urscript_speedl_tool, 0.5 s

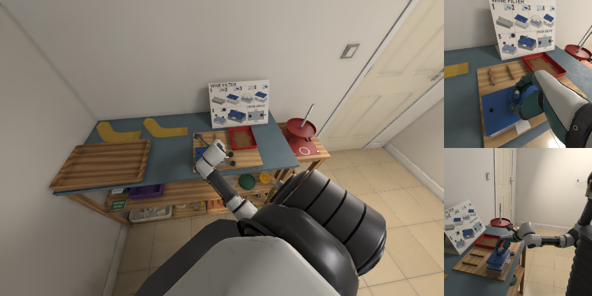R -65 630 513, -43 85 29, 55 0 83, 24, tips 16 27 124, 24 65 125, 6 66 125, -10 43 56, -22 42 51. Base. Head -41 50. Camera 1539, 0 77 64, 100 0 0

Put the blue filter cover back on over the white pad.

speedl(in_tool([-0.017, 0.000, 0.028, 0.00, 0.00, 0.00]), a=5)
rq_move(231)
set_thumb([0.000, 0.000, 0.000])
set_index([0.000, 0.000, 0.000])
set_middle([0.000, 0.000, 0.000])
set_ring([0.000, 0.000, 0.000])
set_little([0.000, 0.000, 0.000])
set_base([0.000, 0.000, 0.000])
set_head([0.00, 0.00])
